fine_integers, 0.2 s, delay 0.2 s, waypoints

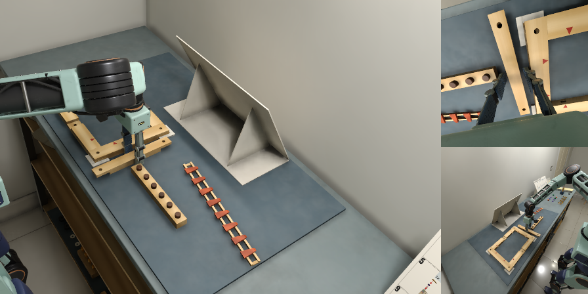R 468 16 31, 0 0 -100, -4 100 0, 48. Base. Camera 11 -841 974, 50 54 -68, 79 -61 10
46800,1610,3096,-656,31385,-25,4765,0,0,0

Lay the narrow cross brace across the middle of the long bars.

46797,1580,3054,-659,31371,-22,760,55,19,-1
